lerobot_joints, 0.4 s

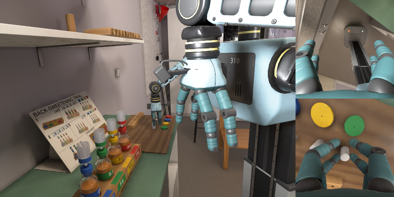R joints 76 121 -111 112 -96 56 92, 198 -551 46, 0 0 -100, 20 98 0, 17, tips 18 -17 131, 19 16 131, -19 18 132, -19 -18 132. L joints 115 64 -88 131 -65 101 -20, 331 200 331, 0 0 -100, 0 -100 0, 112, tips 19 66 131, 19 -66 131, -19 -66 131, -19 66 131. Torso joints 831. Base. Camera 517 514 485, -24 -94 -25, -96 26 -6
{"right_j1.pos": 75.7, "right_j2.pos": 121.1, "right_j3.pos": -111.3, "right_j4.pos": 111.9, "right_j5.pos": -95.9, "right_j6.pos": 55.9, "right_j7.pos": 92.4, "right_grip.pos": 15, "right_thumb_x.pos": 18.5, "right_thumb_y.pos": -16.6, "right_thumb_z.pos": 131.1, "right_index_x.pos": 18.6, "right_index_y.pos": 16.2, "right_index_z.pos": 130.7, "right_middle_x.pos": -18.6, "right_middle_y.pos": 17.9, "right_middle_z.pos": 131.9, "right_ring_x.pos": -18.6, "right_ring_y.pos": -17.7, "right_ring_z.pos": 131.6, "left_j1.pos": 114.9, "left_j2.pos": 63.8, "left_j3.pos": -87.9, "left_j4.pos": 130.9, "left_j5.pos": -65.3, "left_j6.pos": 100.9, "left_j7.pos": -20.4, "left_grip.pos": 100, "left_thumb_x.pos": 18.6, "left_thumb_y.pos": 66.1, "left_thumb_z.pos": 131.0, "left_index_x.pos": 18.6, "left_index_y.pos": -66.1, "left_index_z.pos": 131.0, "left_middle_x.pos": -18.6, "left_middle_y.pos": -66.1, "left_middle_z.pos": 131.0, "left_ring_x.pos": -18.6, "left_ring_y.pos": 66.1, "left_ring_z.pos": 131.0, "t1.pos": 831.3, "forward.pos": 0.0, "left.pos": 0.0, "turn_left.pos": 0.0}

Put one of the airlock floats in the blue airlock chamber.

{"right_j1.pos": 75.1, "right_j2.pos": 122.9, "right_j3.pos": -106.4, "right_j4.pos": 117.3, "right_j5.pos": -96.3, "right_j6.pos": 60.5, "right_j7.pos": 96.1, "right_grip.pos": 16, "right_thumb_x.pos": 18.5, "right_thumb_y.pos": -17.0, "right_thumb_z.pos": 131.3, "right_index_x.pos": 18.6, "right_index_y.pos": 17.0, "right_index_z.pos": 130.9, "right_middle_x.pos": -18.6, "right_middle_y.pos": 15.9, "right_middle_z.pos": 130.7, "right_ring_x.pos": -18.6, "right_ring_y.pos": -16.4, "right_ring_z.pos": 131.4, "left_j1.pos": 114.9, "left_j2.pos": 63.9, "left_j3.pos": -88.0, "left_j4.pos": 130.9, "left_j5.pos": -65.4, "left_j6.pos": 100.9, "left_j7.pos": -20.4, "left_grip.pos": 100, "left_thumb_x.pos": 18.6, "left_thumb_y.pos": 66.1, "left_thumb_z.pos": 131.0, "left_index_x.pos": 18.6, "left_index_y.pos": -66.1, "left_index_z.pos": 131.0, "left_middle_x.pos": -18.6, "left_middle_y.pos": -66.1, "left_middle_z.pos": 131.0, "left_ring_x.pos": -18.6, "left_ring_y.pos": 66.1, "left_ring_z.pos": 131.0, "t1.pos": 831.6, "forward.pos": 0.0, "left.pos": 0.0, "turn_left.pos": 0.0}
